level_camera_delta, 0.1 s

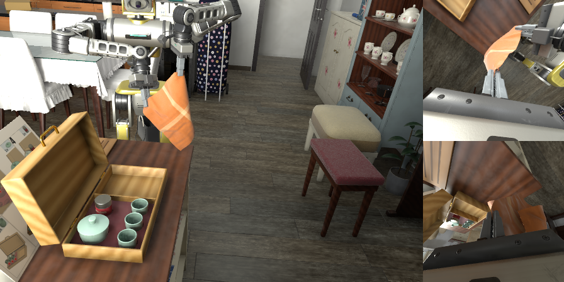R -236 515 1217, 20 87 -45, 68 21 70, 2. L -100 365 1195, -6 100 6, -42 -7 90, 3. Base. Camera 726, 3 48 87, 100 -6 0

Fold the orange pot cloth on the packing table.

R475485526511482517502 L508517528497514509503 B500500500
